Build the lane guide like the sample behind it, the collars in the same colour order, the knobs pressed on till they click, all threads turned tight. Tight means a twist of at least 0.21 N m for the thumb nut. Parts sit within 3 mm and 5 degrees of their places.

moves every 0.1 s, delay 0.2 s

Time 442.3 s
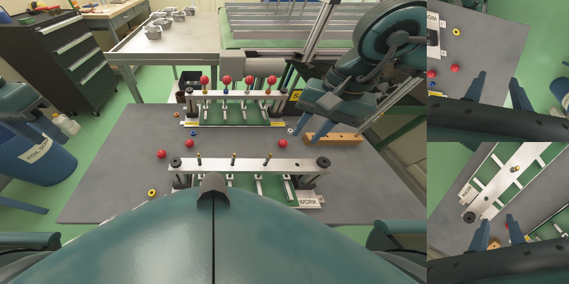C552 R563571312500600500416499555032e626530272 L407567298500600499400500498045e366537241 E500552

R560504525500504499500
R560504525500504499500
R560504526500504499500
R560504526500504499500
R560504526501504499500
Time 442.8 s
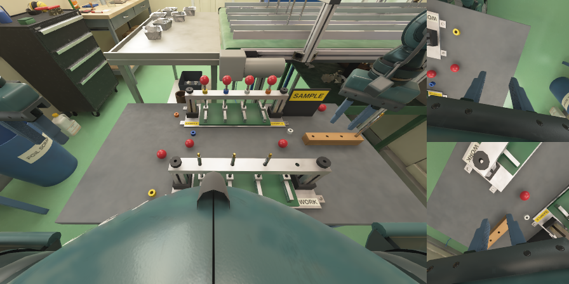C552 R592573324500600500420500560032e631534263 L407567298500600499400500498045e366537241 E500552

R560504526501504499500e498498505
R560504526501504499500e496496511
R559504527500504499500e493497517
R556504525500504499500e490496523
R551504523500504499500 Le500500500
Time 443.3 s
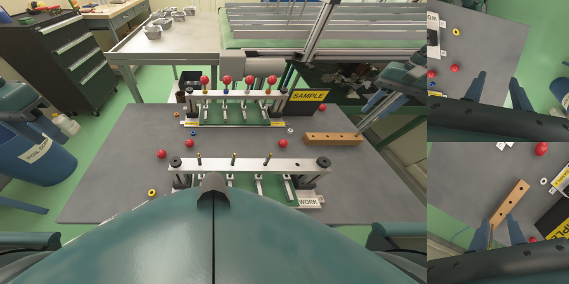C552 R624574338499600500425500566032e631534264 L407567298500600499400500498045e366537241 E500552

R538506518
R524510512501501499500
R511509506
R503503503
hold
